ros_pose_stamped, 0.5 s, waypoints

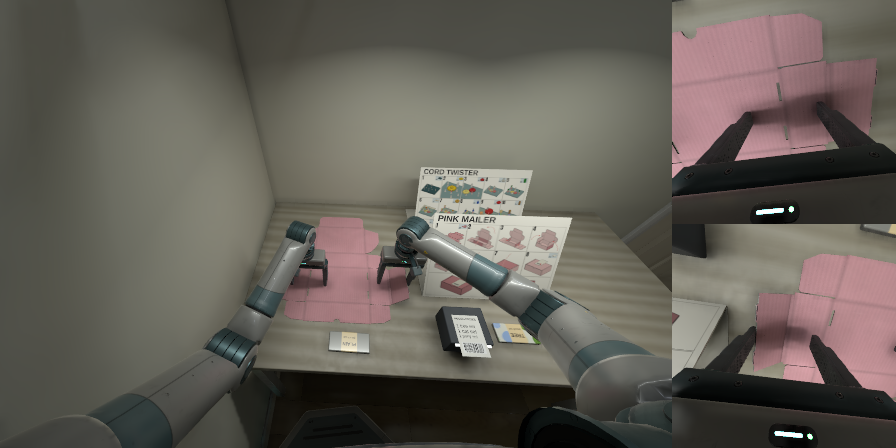R 550 -247 44, 1 3 -100, 14 99 3, 91. L 590 52 15, 0 0 -100, 14 99 0, 110. Base. Camera 126 -8 807, 68 -6 -73, -9 -100 0
right_pose: {position: {x: 0.5495, y: -0.2468, z: 0.0436}, orientation: {x: 0.069, y: 0.997, z: 0.017, w: 0.004}}
right_gripper: {position: 0.0906}
left_pose: {position: {x: 0.5898, y: 0.0519, z: 0.0146}, orientation: {x: 0.070, y: 0.998, z: 0.000, w: 0.000}}
left_gripper: {position: 0.1095}
base: {forward: 0.0000, left: 0.0000, turn_left: 0.000}

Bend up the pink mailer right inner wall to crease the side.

right_pose: {position: {x: 0.5521, y: -0.2410, z: 0.0636}, orientation: {x: 0.066, y: 0.998, z: 0.019, w: 0.001}}
right_gripper: {position: 0.0000}
left_pose: {position: {x: 0.5897, y: 0.0518, z: -0.0092}, orientation: {x: 0.069, y: 0.998, z: 0.002, w: 0.000}}
left_gripper: {position: 0.1100}
